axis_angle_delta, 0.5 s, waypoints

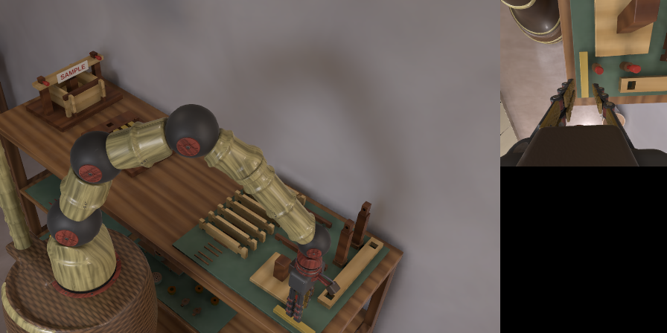R 367 -472 900, 0 1 -100, 100 0 0, 38. Base. Camera -428 -868 2161, 60 45 -66, 64 -77 5

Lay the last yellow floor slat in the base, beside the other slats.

position: 0.3 0.5 -6.1; rotation: -0.71 -0.70 0.02 0.6
base: 0.0 0.0 0.0
